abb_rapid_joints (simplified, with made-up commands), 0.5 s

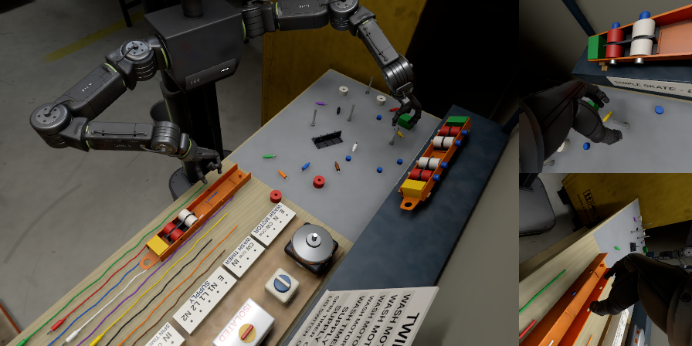R joints 75 73 -82 128 93 -51 -65, 430 -184 939, 49 0 -87, -25 96 -14, 30, tips 13 10 105, 12 68 105, 5 36 62, -9 34 56, -18 33 50. L joints 111 49 -126 69 79 -70 92, 623 444 972, 3 -14 -99, -37 -92 12, 52, tips 13 -7 105, 20 -71 105, 5 -71 105, -8 -34 55, -17 -33 50. Torso joints 692. Base. Camera 1012 -421 1748, -50 35 -79, 57 82 1
T_ROB_R: MoveAbsJ [75.4,72.8,-81.5,127.9,93.3,-50.7,-64.9], v10, fine, tool0;
T_ROB_R: g_MoveTo 30.2;
T_ROB_R: Set_thumb [12.8,9.6,104.6];
T_ROB_R: Set_index [12.5,68.5,105.5];
T_ROB_R: Set_middle [5.2,36.3,61.9];
T_ROB_R: Set_ring [-8.7,34.0,55.7];
T_ROB_R: Set_little [-17.7,33.1,49.6];
T_ROB_L: MoveAbsJ [111.1,48.7,-126.3,69.1,79.5,-70.3,92.3], v10, fine, tool0;
T_ROB_L: g_MoveTo 51.9;
T_ROB_L: Set_thumb [12.6,-6.8,104.6];
T_ROB_L: Set_index [20.0,-71.4,105.2];
T_ROB_L: Set_middle [5.0,-71.2,105.3];
T_ROB_L: Set_ring [-8.1,-34.1,55.3];
T_ROB_L: Set_little [-17.4,-32.8,50.1];
Set_torso [691.9];
Set_base [0.0,0.0,0.0];

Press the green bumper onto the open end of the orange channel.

T_ROB_R: MoveAbsJ [75.4,72.8,-81.5,127.9,93.3,-50.8,-64.9], v10, fine, tool0;
T_ROB_R: g_MoveTo 30.1;
T_ROB_R: Set_thumb [12.8,9.3,104.6];
T_ROB_R: Set_index [12.5,68.6,105.5];
T_ROB_R: Set_middle [5.2,36.3,61.3];
T_ROB_R: Set_little [-17.4,33.1,49.7];
T_ROB_L: MoveAbsJ [102.5,42.3,-129.3,43.3,83.4,-77.4,96.5], v300, fine, tool0;
T_ROB_L: g_MoveTo 52.0;
T_ROB_L: Set_thumb [12.7,-6.5,104.6];
T_ROB_L: Set_index [20.0,-71.8,105.2];
T_ROB_L: Set_middle [5.0,-71.4,105.3];
T_ROB_L: Set_little [-18.1,-32.8,50.3];
Set_base [0.0,-0.2,0.0];
